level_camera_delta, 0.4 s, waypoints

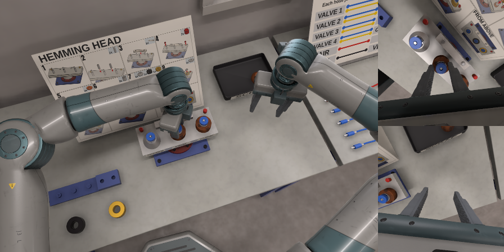R 240 776 373, 0 100 0, 98 0 -21, 70. L -32 811 325, 0 100 0, 29 0 96, 38. Base. Camera 959, 0 93 38, 100 0 0

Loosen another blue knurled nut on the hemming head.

R501501500501501500500 L500500500501606500500 B500500500
